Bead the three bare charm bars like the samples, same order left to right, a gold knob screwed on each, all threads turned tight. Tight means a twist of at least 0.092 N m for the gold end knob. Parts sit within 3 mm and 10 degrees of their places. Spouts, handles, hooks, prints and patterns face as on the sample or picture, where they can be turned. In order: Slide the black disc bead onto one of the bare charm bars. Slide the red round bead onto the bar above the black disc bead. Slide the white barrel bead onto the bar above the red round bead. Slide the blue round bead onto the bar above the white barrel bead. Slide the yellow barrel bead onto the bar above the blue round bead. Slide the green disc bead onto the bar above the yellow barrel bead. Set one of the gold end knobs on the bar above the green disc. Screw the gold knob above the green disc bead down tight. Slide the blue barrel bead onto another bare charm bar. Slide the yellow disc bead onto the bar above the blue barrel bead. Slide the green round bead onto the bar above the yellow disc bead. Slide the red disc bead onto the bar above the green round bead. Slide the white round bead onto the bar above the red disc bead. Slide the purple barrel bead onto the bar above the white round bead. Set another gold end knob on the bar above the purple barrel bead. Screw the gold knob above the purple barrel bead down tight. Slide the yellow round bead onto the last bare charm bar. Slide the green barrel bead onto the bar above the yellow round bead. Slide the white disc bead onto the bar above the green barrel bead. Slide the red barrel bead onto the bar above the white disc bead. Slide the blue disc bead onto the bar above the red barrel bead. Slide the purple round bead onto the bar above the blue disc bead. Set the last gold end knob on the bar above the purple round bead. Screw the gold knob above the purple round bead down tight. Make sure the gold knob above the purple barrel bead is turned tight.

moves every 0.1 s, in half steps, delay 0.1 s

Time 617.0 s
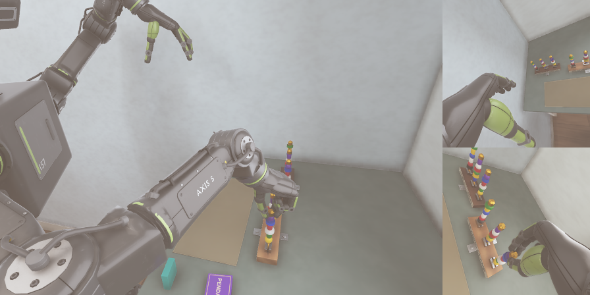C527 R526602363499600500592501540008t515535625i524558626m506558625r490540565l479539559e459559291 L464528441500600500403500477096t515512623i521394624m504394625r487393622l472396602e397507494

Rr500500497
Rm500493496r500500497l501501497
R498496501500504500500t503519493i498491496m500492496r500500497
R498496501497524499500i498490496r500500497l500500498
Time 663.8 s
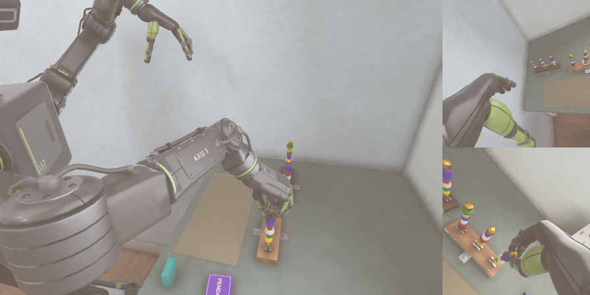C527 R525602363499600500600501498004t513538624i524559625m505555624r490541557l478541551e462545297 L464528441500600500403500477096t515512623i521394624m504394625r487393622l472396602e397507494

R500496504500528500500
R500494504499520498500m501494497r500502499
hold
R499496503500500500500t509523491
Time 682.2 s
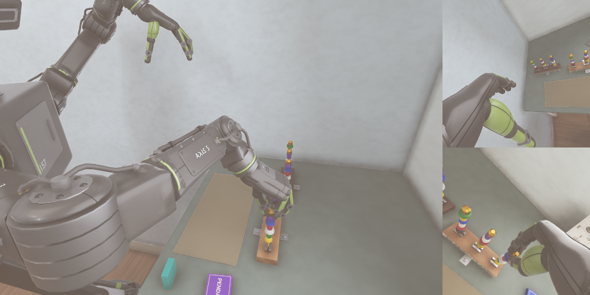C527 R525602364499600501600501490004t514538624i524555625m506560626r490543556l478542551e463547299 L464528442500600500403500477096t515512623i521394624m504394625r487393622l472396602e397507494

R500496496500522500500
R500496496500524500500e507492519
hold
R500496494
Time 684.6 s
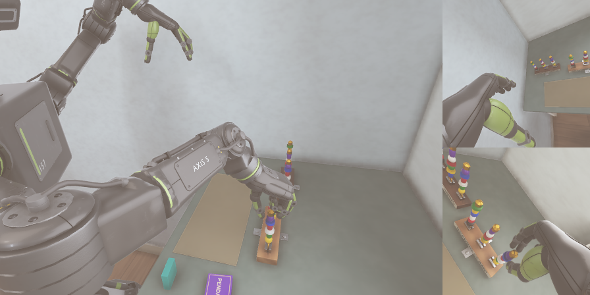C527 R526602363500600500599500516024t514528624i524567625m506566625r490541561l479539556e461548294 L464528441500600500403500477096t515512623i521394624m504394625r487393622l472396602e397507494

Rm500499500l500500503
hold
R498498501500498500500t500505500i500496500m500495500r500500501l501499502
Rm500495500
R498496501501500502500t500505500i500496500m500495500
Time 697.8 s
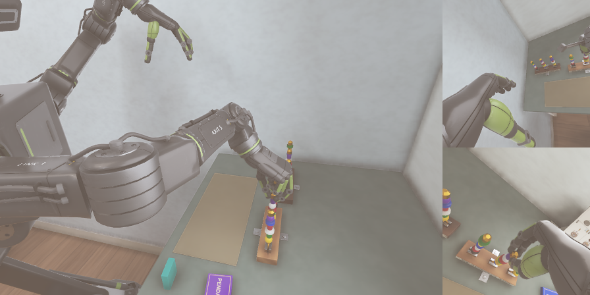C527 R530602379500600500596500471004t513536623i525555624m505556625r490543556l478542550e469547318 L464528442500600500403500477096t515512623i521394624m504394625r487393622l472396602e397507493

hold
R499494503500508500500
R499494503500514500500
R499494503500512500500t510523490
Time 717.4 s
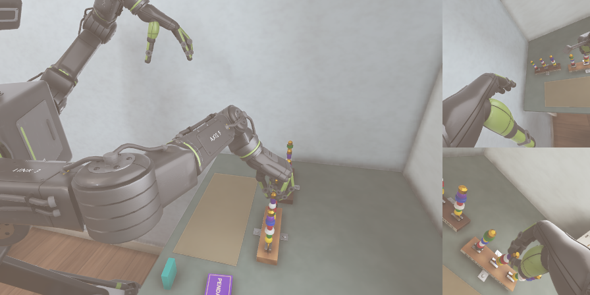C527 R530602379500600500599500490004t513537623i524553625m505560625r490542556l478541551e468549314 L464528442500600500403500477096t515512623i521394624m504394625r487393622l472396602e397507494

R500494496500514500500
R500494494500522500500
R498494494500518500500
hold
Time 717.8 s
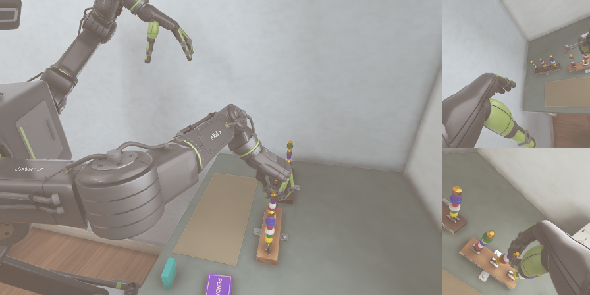C527 R530602379500600500598500479004t512538623i524553624m506560625r490542556l478542551e469549316 L464528442500600500403500477096t515512623i521394624m504394625r487393622l472396602e397507494

hold
R500494494501514502500
R499494492499524503500t508522491m499484492r500501500
R499494492498518501500
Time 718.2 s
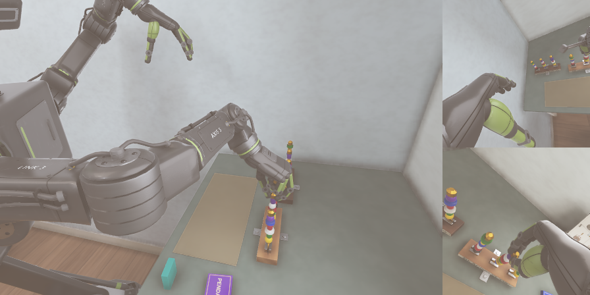C527 R530602379499600501596501471004t512538623i524553624m506560625r490543556l478542551e469549319 L464528442500600500403500477096t515512623i521394624m504394625r487393622l472396602e397507494

hold
R498494494
Ri497490496m500487493
R498494494500502500500
R499494496500508500500
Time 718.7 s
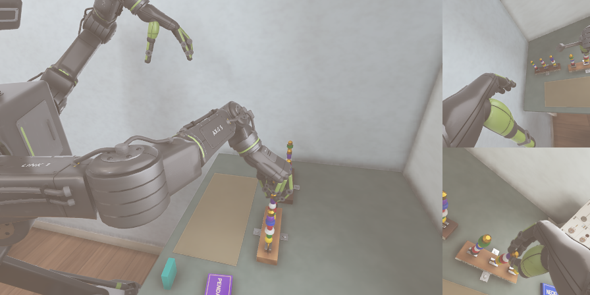C527 R530602379499600500594500466004t513537623i524555625m505558625r490543556l478542551e469549320 L464528442500600500403500477096t515512623i521394624m504394625r487393622l472396602e397507494

R499494496500514500500e501492515
hold
R498494494500504500500
Rt509523490
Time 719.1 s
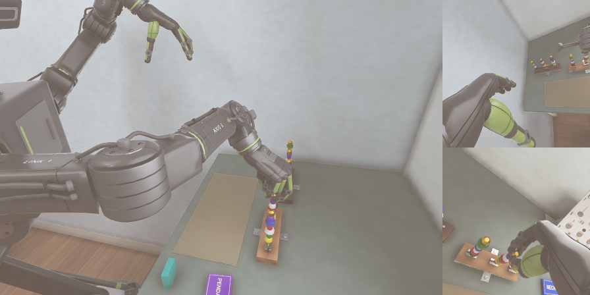C527 R530602379500600500592500460004t513537623i524555625m505558625r490543556l478542551e470548321 L464528442500600500403500477096t515512623i521394624m504394625r487393622l472396602e397507494

hold
R497498497
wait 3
R497498499500500500500
hold
hold
Rt510523490i497489495
Rt509521491
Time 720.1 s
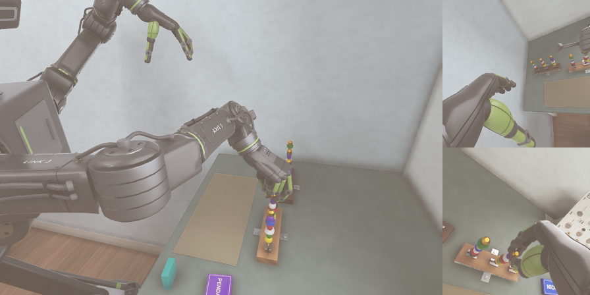C527 R530602379500600500592500460004t513537623i525555625m505558625r490543556l478542551e470548321 L464528442500600500403500477096t515512623i521394624m504394625r487393622l472396602e397507494

R499496496500498500500t505511496i498495498m500494497
R499494496501494502500t499500500i500501500m500501500
R499494496501488502500t500498500i500503500m500502500
R498496494500482500500t500496500i500504500m500504500
R499496496500468500500t501494500i500508500m500507500r500498502l500499502
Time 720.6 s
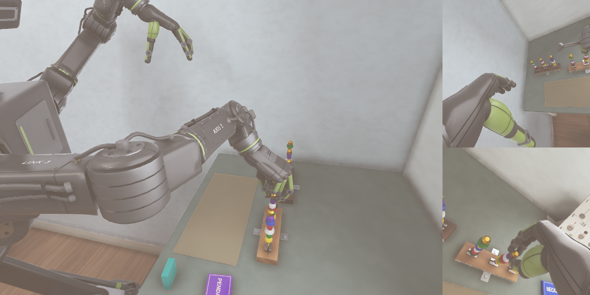C527 R530602379499600500594501466009t513535624i525558625m505560625r490543556l478542551e469548319 L464528442500600500403500477096t515512623i521394624m504394625r487393622l472396602e397507494

R499498496500452500500t502493500i500509500m501505500r500499503l500499503
R497498499500442500500t502496500i499506500m501502500r500498507l501498506
R498498501500440500500i499502500l501499504
R498498501502456499500i499499500r500500502l500500503e491498469
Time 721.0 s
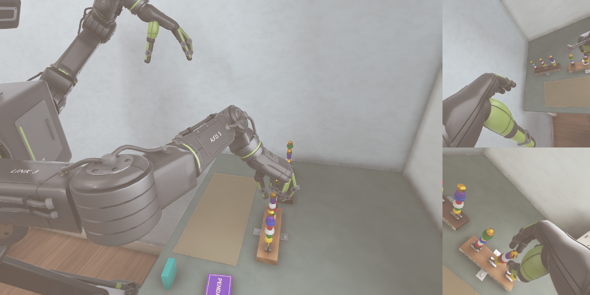C527 R530602378499600500600501502023t515528624i524566625m506565625r490541561l478540555e467550310 L464528442500600500403500477096t515512623i521394624m504394625r487393622l472396602e397507494

R497498499502480499500r500500502l500500502
Rt500500501r500500502
hold
R498498501r500499502l501499502
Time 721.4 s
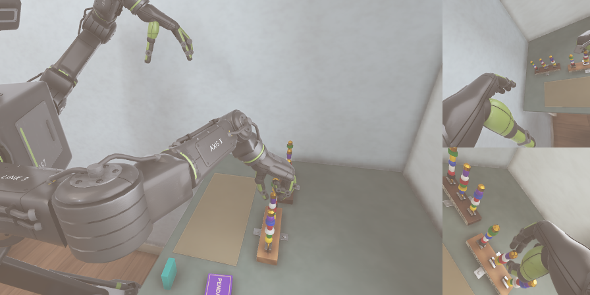C527 R530602379500600500599500517022t515528624i524565625m506565625r490541564l478540558e467549308 L464528442500600500403500477096t515512623i521394624m504394625r487393622l472396602e397507494

Rt500505500i500496500m500496500
R496500501499500503500t500506500
Ri500496500m500496500
R498498501t500505500i500496500m500496500
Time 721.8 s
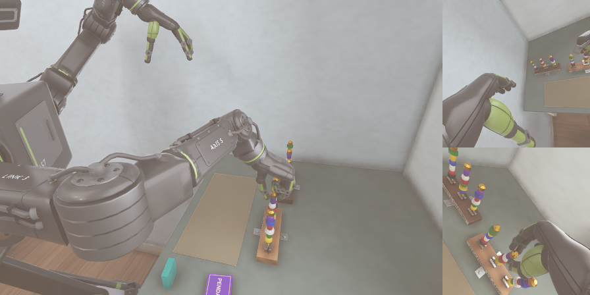C527 R530602379499600500599502517013t515533625i524561625m506562625r490540566l479539560e467549308 L464528442500600500403500477096t515512623i521394624m504394625r487393622l472396602e397507494

Rt500505500i500496500m500496500
Rt500501500i500496500m500501500
Rt501506498i500498499m500498499
Rt502515495i499495498m500493497r500501498l500501498
R498498501t502522491i498491496m500489495r500500497l501500497
Rt501517494i498493498m500492497r500500497l501500497
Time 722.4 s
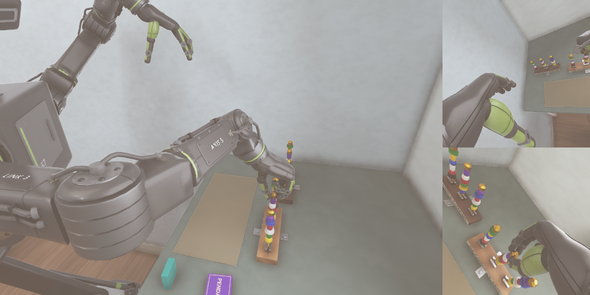C527 R530602379498600500599502517008t515536624i524558625m506560625r490540565l479539559e467549309 L464528442500600500403500477096t515512623i521394624m504394625r487393622l472396602e397507494

Rm499492497r500500497l501501497
Rr500500497l501500497
R498496501500516500500r500500497l500500498
R498496501500540500500i499493497r500500497l500500498
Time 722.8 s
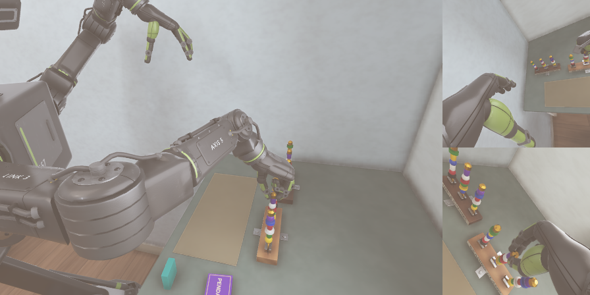C527 R530602379498600500599502515007t515537624i523558625m506559625r490540561l479540555e467549309 L464528442500600500403500477096t515512623i521394624m504394625r487393622l472396602e397507494

R498496501500556500500
R498496501499560498500t502519493i499492497m500492496r500501497l500501498
R499496498499544498500t504521492i498492497m500490496l500501498
R499496498500520500500t506523491i498491497m500489495
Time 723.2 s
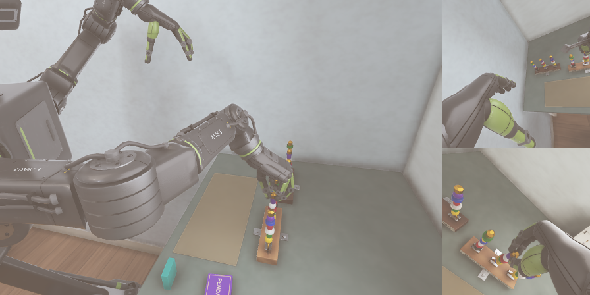C527 R530602379499600500597501476005t512538624i524557624m505559625r490541558l479540552e469549318 L464528442499600500403500477096t515512623i521394624m504394625r487393622l472396602e397507494

Rr500501499l500501499
hold
Rt507522491r500502499
R499494498500506500500
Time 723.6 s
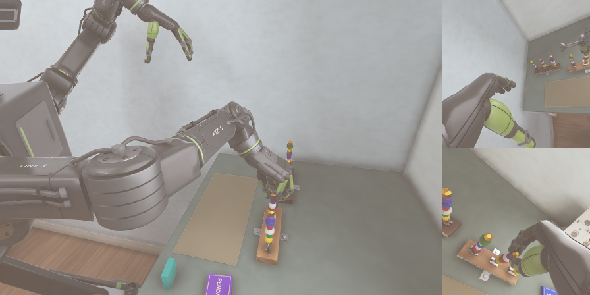C527 R530602379499600500596502472005t512538624i524556625m506559625r490542556l478541551e469549318 L464528442500600500403500477096t515512623i521394624m504394625r487393622l472396602e397507494

R499494498499516498500
R499492498499516498500
Rt509523490m500488494
R499492496500502500500
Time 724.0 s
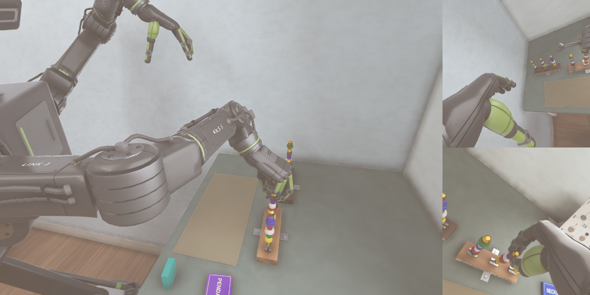C527 R530602379499600500593501463005t511538624i524556625m506559625r490543556l478541551e470549321 L464528442500600500403500477096t515512623i521394624m504394625r487393622l472396602e397507494

hold
hold
R497492499500504500500
R497492499500512500500
R497492499500514500500t510523490
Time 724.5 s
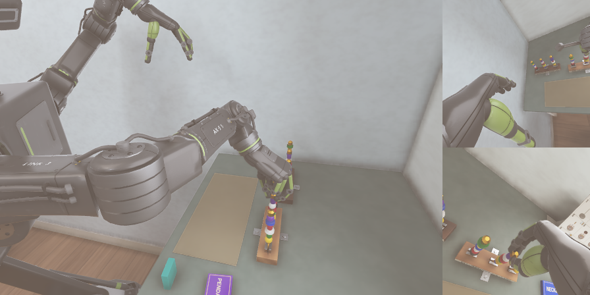C527 R530602379499600500592501461005t512538624i524556625m507559625r490543556l478541551e470549322 L464528442500600500403500477096t515512623i521394624m504394625r487393622l472396602e397507494

hold
hold
R497492499500506500500
R497492499500512500500
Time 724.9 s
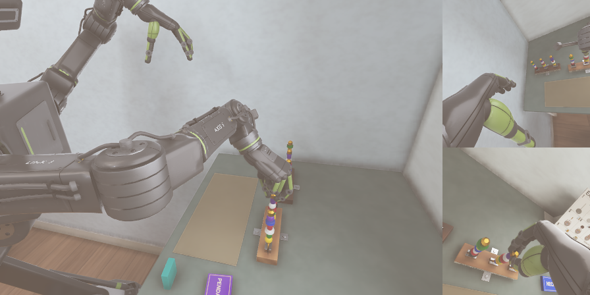C527 R530602379499600500590501457005t512538624i524556625m507560625r490543556l478541551e470549323 L464528442500600500403500477096t515512623i521394624m504394625r487393622l472396602e397507494

hold
Rt511523490m498486493
hold
hold
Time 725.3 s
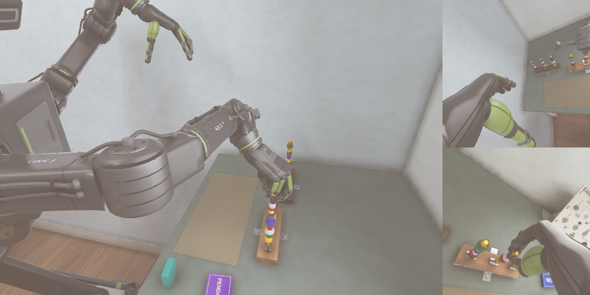C527 R530602379499600500588501453005t513538624i524556625m506560625r490543556l478541551e470549324 L464528442500600500403500477096t515512623i521394624m504394625r487393622l472396602e397507494

R497492497500508500500
R497492497500512500500t511522491i497491496
hold
R497494497500504500500t501519492i498490496m500484492
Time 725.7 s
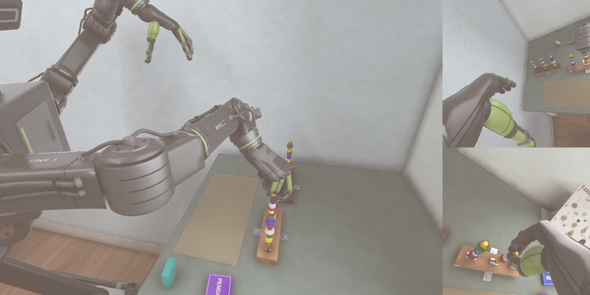C527 R530602380499600500586501449000t524544622i523555624m506560625r490543556l478541551e470549325 L464528442499600500403499477096t515512623i521394624m504394625r487393622l472396602e397507494

Rt493511495i499492497m500488495
hold
R496496500500500500500
hold
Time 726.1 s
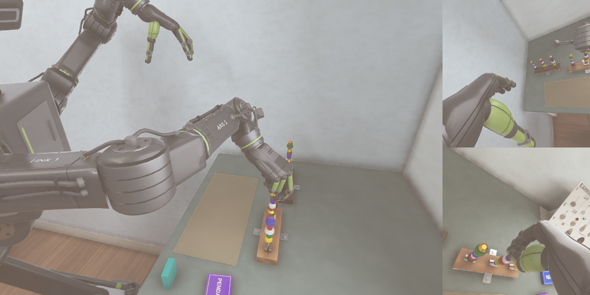C527 R531602379499600500585501447000t527551619i523557625m506557625r490543556l478541551e470549325 L464528442499600500403500477096t515512623i521394624m504394625r487393622l472396602e397507494

Ri498489496m499490495
hold
R497498499500500500500
Rt492509496
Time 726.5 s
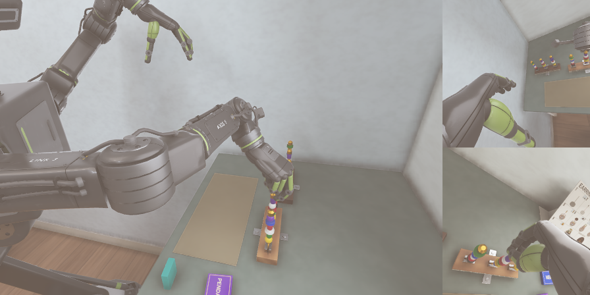C527 R531601379499600500585501447000t526551619i523558625m505554624r490543556l478541551e470549325 L464528442500600500403500477096t515512623i521394624m504394625r487393622l472396602e397507494

hold
Rt492509495
R497498499500500500500t492508495i498489496
hold
Ri498490496
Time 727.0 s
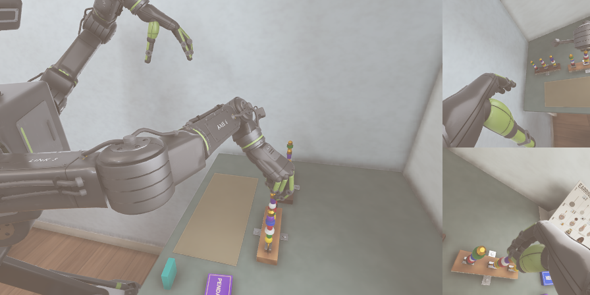C527 R532601378500600500585500447000t525552618i522558626m505552623r490543556l478541551e470549325 L464528442500600500403500477096t515512623i521394624m504394625r487393622l472396602e397507494

Rt493506495
hold
Ri500491497
Rt495504497i499492498m500497499r499500500
Rt494494501i500499500m501504501r499499502l500499501
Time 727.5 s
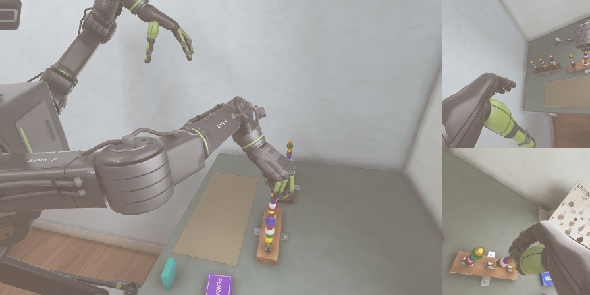C527 R532601378500600500584500446000t523551617i522558625m505550622r490543556l478541551e470549325 L464528442500600500403500477096t515512623i521394624m504394625r487393622l472396602e397507494

Rt493478504i501510502m501514503r500499503l501499503
Rt493470505i502516502m501518503r500499506l500499505
Rt494471506i502513501m500515502r500499505l500499504
Rt494469508i501506500m500507501
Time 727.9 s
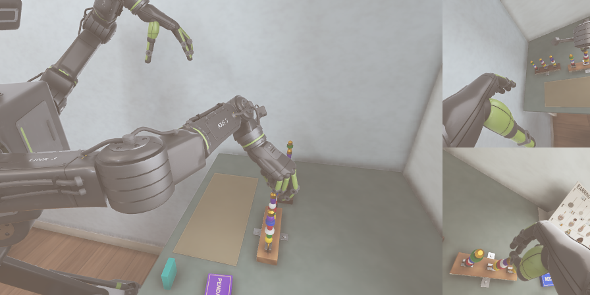C527 R533600378501600501584500446013t519542617i523571627m506567625r490541562l478540556e470548325 L464528442499600500403499477096t515512623i521394624m504394625r487393622l472396602e397507494

Rt494469508i500500499r500500502l501500502
Rt493467507i500499499r500500502
Rt493468506i500499499r500500502l501500502
Rr500500502
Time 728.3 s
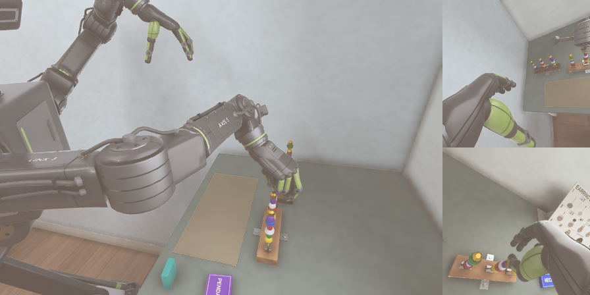C527 R534599377501600501584499446017t519538619i523571626m506569625r490541564l479540558e470548325 L464528441499600500403499477096t515512623i521394624m504394625r487393622l472396602e397507494

Rt492468506i500499500l500500501
Rt492467506i500499500r500499501l500500501
Rt491466506r500499501
Rt491465505i500499499
Rt490463504
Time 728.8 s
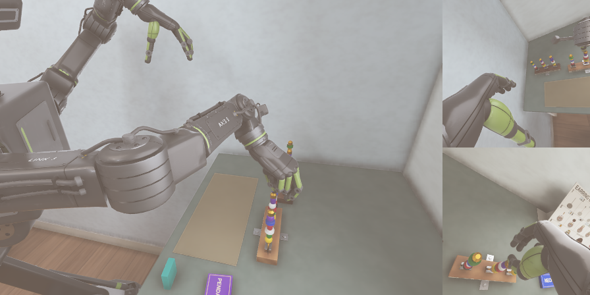C527 R534599377502600501584499446016t518539621i523570626m506569625r490540566l478540559e470548325 L464528441500600500403500477096t515512623i521394624m504394625r487393622l472396602e397507494

Rt490460503
Rt489458502
Rt489456501
Rt489454500
hold
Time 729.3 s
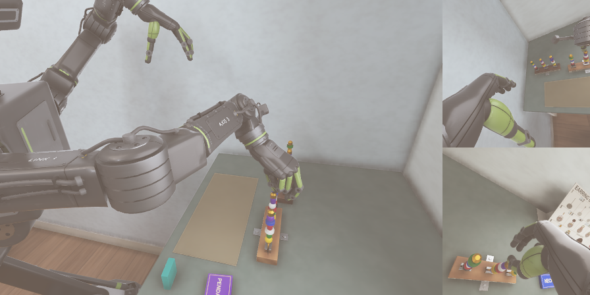C527 R534599377502600501584499446018t518537621i523569625m506569625r490540566l478540559e470548325 L464528441499600500403499477096t515512623i521394624m504394625r487393622l472396602e397507494

Rt489455501
Rt489457501
Rt489459501
Rt498491500
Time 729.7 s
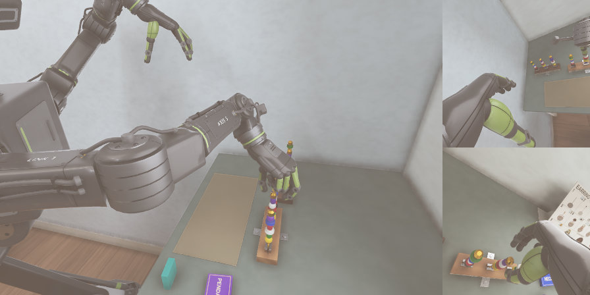C527 R531601378500600501585500447056t508498624i523569625m506569625r490540566l478540559e470549325 L463528442500600500403500477096t515512623i521394624m504394625r487393622l472396602e396507494

Rt506521501
Rt507525501
Rt505518500
hold
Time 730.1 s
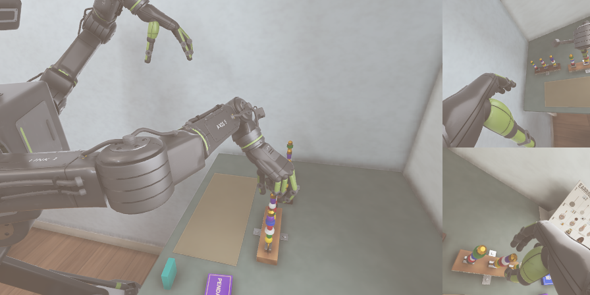C527 R531601379499600500585501447034t514520625i523569625m506569625r490540566l478540559e470549326 L464528442499600500403500477096t515512623i521394624m504394625r487393622l472396602e397507494

Rt501504500
hold
R497496499500496500500
R492498501499468503500
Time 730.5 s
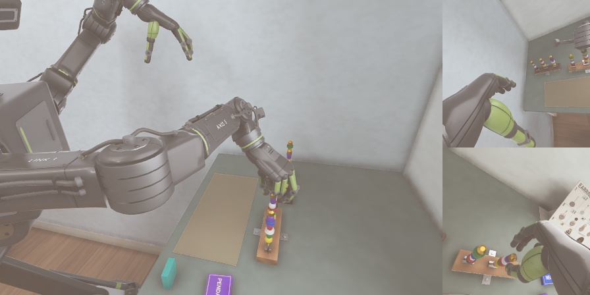C527 R531601379499600500585501448030t514524625i523569625m506569625r490540566l478540559e470549325 L464528442500600500403500477096t515512623i521394624m504394625r487393622l472396602e397507494

R489500504499436503500
R489500500500422500500
R493498498502420499500e485502431
R497498499503420501500
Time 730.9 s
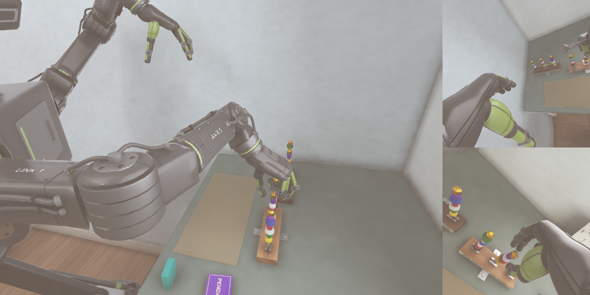C527 R530602379499600499600501499030t514524625i523569625m506569625r490540566l478540559e468549312 L464528442500600500403500477096t515512623i521394624m504394625r487393622l472396602e397507494

R497498499503420501500
R497500499502420499500
R499500498500424500500
R495510498500450500500
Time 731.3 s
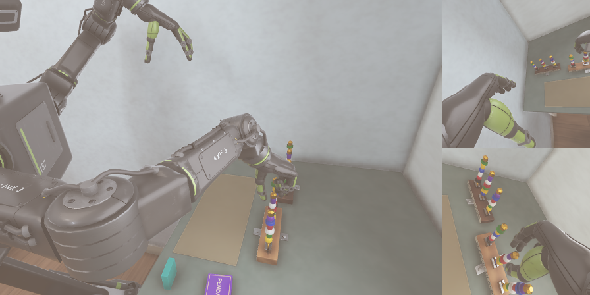C527 R530602379498600500584502555030t514524625i523569625m506569625r490540566l478540559e465553304 L464528441500600500403500477096t515512623i521394624m504394625r487393622l472396602e397508493

R491522499
R489536500500496500500e499512498
R495544498
R497538499
